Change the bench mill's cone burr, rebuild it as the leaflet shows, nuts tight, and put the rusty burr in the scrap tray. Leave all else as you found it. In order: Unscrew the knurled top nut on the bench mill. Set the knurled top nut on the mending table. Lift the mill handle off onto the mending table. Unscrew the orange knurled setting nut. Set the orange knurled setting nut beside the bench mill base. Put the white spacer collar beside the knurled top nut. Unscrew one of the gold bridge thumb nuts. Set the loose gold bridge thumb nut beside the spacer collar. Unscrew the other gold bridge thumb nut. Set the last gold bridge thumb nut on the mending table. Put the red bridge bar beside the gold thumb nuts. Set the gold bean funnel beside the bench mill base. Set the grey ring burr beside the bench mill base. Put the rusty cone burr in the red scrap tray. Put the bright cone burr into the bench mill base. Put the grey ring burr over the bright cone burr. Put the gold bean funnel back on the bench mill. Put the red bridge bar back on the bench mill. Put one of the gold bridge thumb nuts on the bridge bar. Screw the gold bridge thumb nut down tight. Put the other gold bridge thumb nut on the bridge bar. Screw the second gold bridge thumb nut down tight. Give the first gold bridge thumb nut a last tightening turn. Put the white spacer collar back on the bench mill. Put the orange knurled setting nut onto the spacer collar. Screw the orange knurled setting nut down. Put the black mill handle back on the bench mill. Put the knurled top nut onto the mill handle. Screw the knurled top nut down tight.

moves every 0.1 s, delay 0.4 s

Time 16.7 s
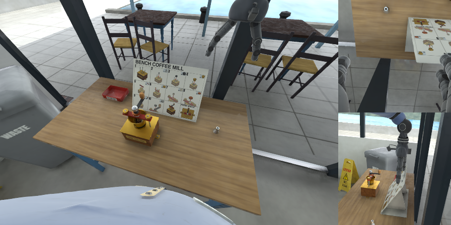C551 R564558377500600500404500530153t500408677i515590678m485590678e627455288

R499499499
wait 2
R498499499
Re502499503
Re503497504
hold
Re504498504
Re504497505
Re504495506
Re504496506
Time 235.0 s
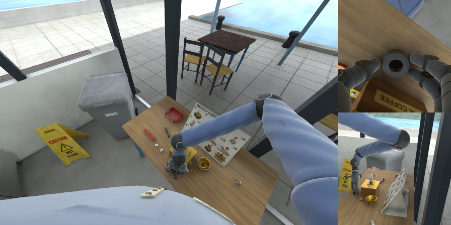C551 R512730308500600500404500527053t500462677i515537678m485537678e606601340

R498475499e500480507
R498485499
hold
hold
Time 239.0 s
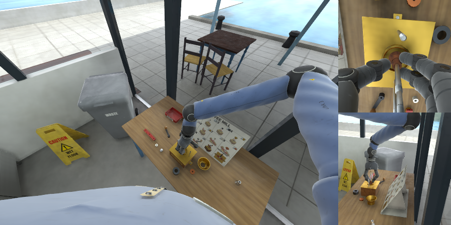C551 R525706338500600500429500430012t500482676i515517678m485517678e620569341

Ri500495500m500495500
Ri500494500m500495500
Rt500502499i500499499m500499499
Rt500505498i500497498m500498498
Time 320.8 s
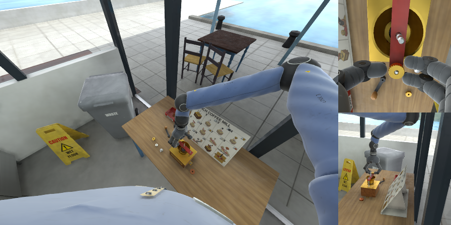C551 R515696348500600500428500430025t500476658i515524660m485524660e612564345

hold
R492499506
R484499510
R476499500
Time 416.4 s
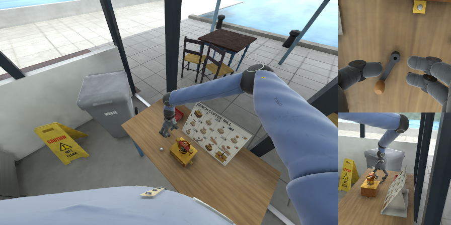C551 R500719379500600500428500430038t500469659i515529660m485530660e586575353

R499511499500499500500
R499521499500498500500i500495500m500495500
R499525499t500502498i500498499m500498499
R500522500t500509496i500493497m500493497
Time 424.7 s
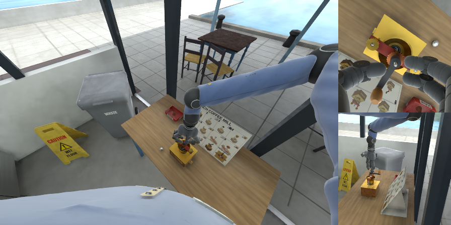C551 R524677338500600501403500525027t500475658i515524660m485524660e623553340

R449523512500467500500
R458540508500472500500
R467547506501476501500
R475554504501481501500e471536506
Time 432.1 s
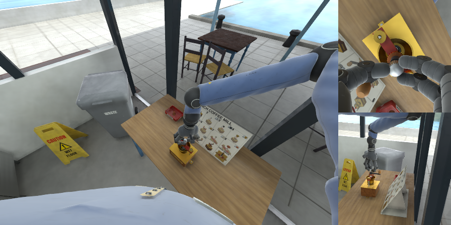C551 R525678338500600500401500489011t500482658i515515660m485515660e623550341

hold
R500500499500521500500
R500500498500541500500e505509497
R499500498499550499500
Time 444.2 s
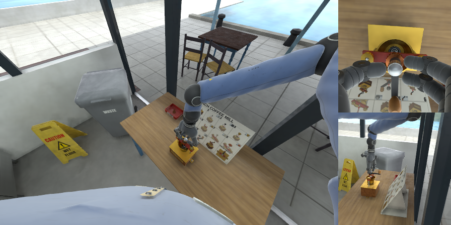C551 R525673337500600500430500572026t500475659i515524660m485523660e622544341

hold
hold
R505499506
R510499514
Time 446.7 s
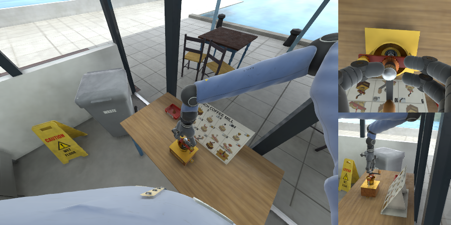C551 R520674337500600500430500571029t500472659i515524660m485523660e619545343

R525498521t500500499e527495485
R508498516t500499500
R491499498
R481500488
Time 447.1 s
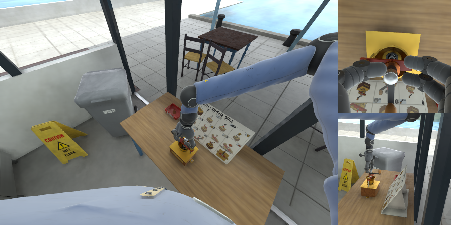C551 R523673335500600500430500571025t500476659i515523660m485523660e619545343

R478498488
R476499495
R478499501
R497499496t500504499
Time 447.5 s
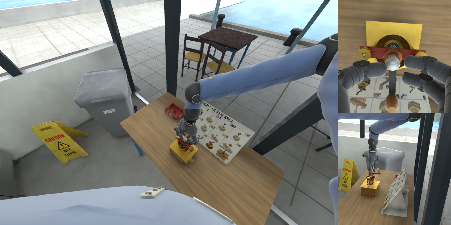C551 R524673339500600500430500572026t500475659i515524660m485523660e622544341

R518499488500497500500t500504499e521497489
R524499493500483500500t500501499e526494486
R517498505500468500500e518492490
R507498508500460500500t500499500e508492496
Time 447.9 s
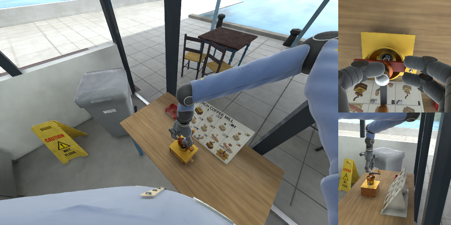C551 R517673338500600500430500572027t500474659i515524660m485523660e615545345

R501499505501459500500e502492499
R498501501501459500500e499494500
R498500500500461500500
R499497500500475500500
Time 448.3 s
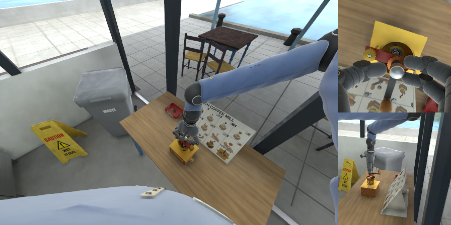C551 R525671337500600500412500547025t500476658i515524660m485523660e621541341

hold
hold
hold
hold
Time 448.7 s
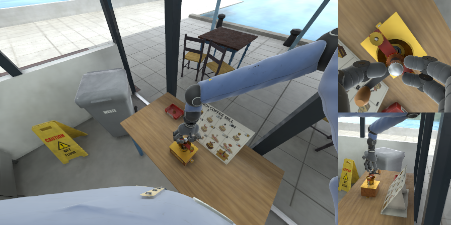C551 R525674338500600500400500492026t500475658i515524660m485523660e621540341

hold
hold
R498499500
hold
hold
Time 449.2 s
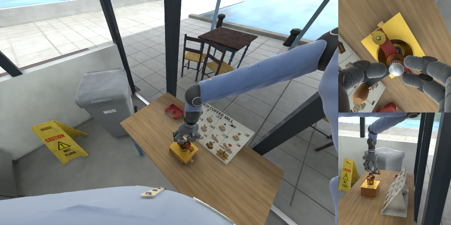C551 R525674338500600500401500489026t500475658i515524660m485523660e621540341

hold
Rt500505500i500495500m500495500
hold
R499499499500501500500i500495500m500495500
R499499499500502500500t500503500i500495500m500495500
Ri500495500m500495500
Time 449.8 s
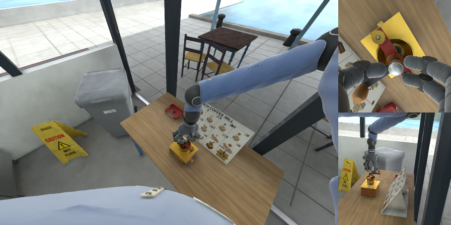C551 R525674338500600500401500489026t500475658i515524660m485523660e621540341

R498499499501501499500t500498500i500495500m500495500
R498499499500502499500t500499500i500499500m500500499
R499499499500505500500t500504497i500496497m500497498
R499499499500520500500t500510495i500494496m500494497
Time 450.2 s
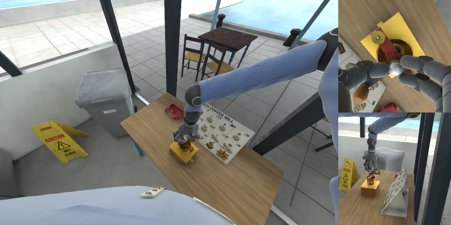C551 R525674338500600500400500491015t500480658i515518660m485518660e621540341

R499499499500536500500t500513494i500491495m500491496e506507497
R499499499500545500500t500511495i500491495
R499499499499547500500t500511494i500489494m500490495e506508498
R498499499499548500500
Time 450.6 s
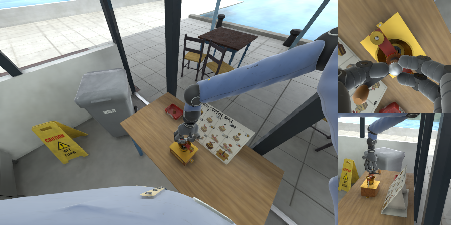C551 R525674338500600500400500495013t500480658i515515660m485515660e621540341

R498500499499548499500
R498499499500547499500t500511494m500489495e505509497
R498499499500544500500
R499499499500529500500
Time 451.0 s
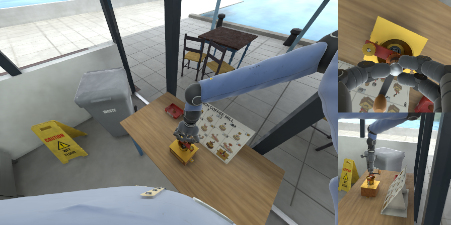C551 R525673338500600500414500551011t500482658i515515661m485515660e622543341

hold
R499499499500500500500
hold
hold
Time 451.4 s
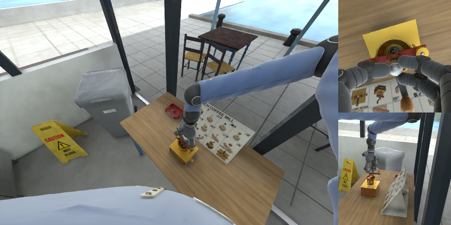C551 R525672337500600500464499593011t500482658i515514661m485516660e623545341

hold
hold
Rt500510495i500491494
Rt500505497i500495497m500494497
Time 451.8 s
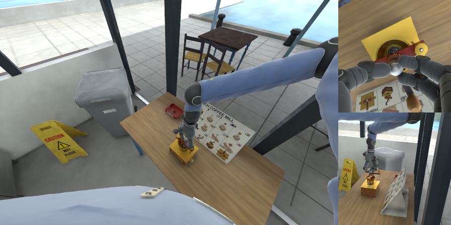C551 R525672337500600501472499596011t500482658i515514661m485516660e624546340

Rt500499500i500501500m500500501
Rt500498500i500502500m500502500
Rt500497500i500503500m500503500
Rt500496500i500504500m500504500
Rt500492500i500511499m500509499
Rt500489500i500515499m500512499
Rt500492501i500511500
R498497500
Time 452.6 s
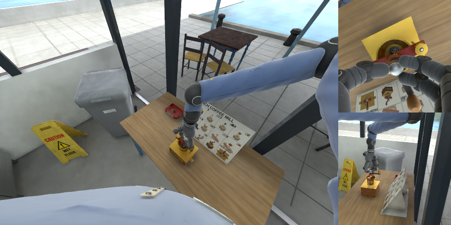C551 R525672337500600501472499596015t500480658i515516661m485518661e624546340

R498491499i500501500
R499484499
R499475499499500499500
R499467500
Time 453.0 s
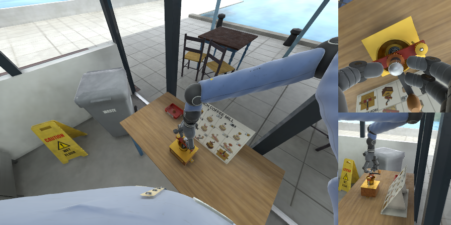C551 R525672337500600500472499596037t500469658i515529660m485529660e624546340

R498458500e505468493
R499453500500500500500e507463490
R499449499e507461489
R499452500e506461488
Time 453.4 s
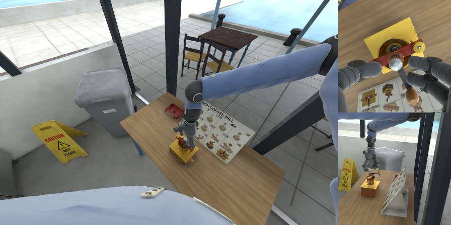C551 R525666337500600500472500596040t500468659i515530660m485531660e624542340

R498465499e501460489
R498478499e498465491
R498489500e499480494
hold
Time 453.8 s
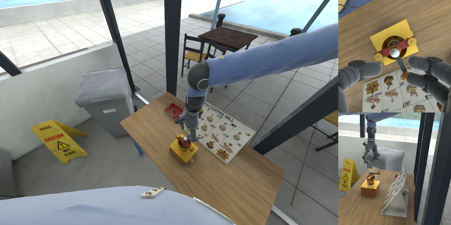C551 R525647337500600501472499596040t500468659i515530660m485531660e625527337

R499500499
hold
hold
hold
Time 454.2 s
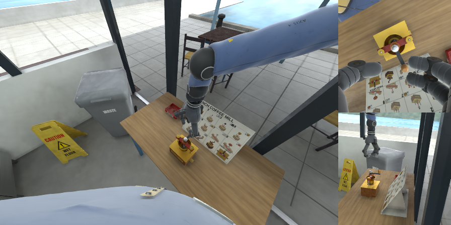C551 R525637338500600500472500596040t500468659i515530660m485531660e624512334

hold
hold
hold
hold
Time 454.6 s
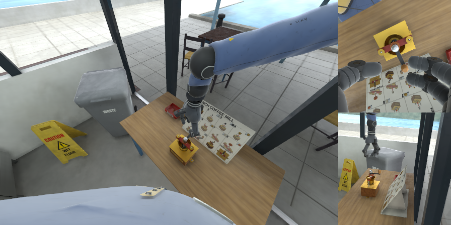C551 R524636337500600500473500596040t500468659i515530660m485531660e624512333

hold
hold
hold
hold
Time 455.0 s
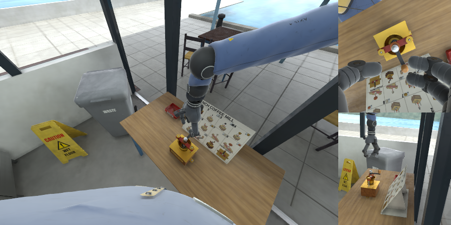C551 R525636337500600500472500596040t500468659i515530660m485531660e624512333

hold
hold
hold
hold
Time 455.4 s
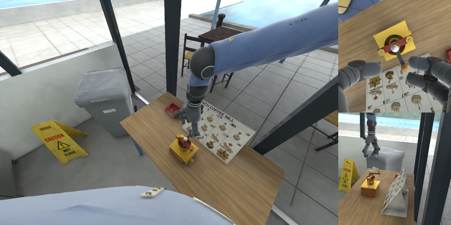C551 R525636337500600500473500596040t500468659i515530660m485531660e624512333

done
